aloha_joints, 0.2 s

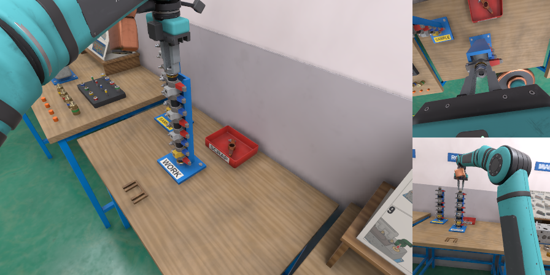R joints -37 16 65 0 99 -152, 660 448 379, 0 0 -100, 15 -99 0, 23. Base. Camera 406 -83 633, 43 63 -65, 82 -57 0
[-0.643, 0.283, 1.133, -0.001, 1.722, -2.649, 0.21, 0.000, 0.000, 0.000]

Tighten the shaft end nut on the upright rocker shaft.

[-0.643, 0.283, 1.133, 0.000, 1.724, -2.127, 0.00, 0.000, 0.000, 0.000]
